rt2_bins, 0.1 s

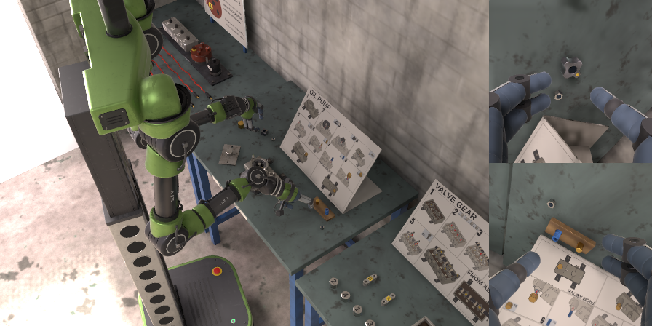R 463 -150 988, 47 8 -88, -69 65 -31, 59, tips 0 -38 145, 12 38 147, -12 38 147. L 471 347 938, 34 11 -93, 72 62 33, 38, tips 0 28 146, 12 -27 147, -12 -27 147. Base. Camera 36 -1225 2517, 15 65 -75, 95 -30 -8

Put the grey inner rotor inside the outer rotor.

0 128 128 128 128 128 128 135 128 128 128 128 128 128 128 128 128 133 130 120 124 141 127 179 128 128 128 128 128 128 128 128 128 128 128 128
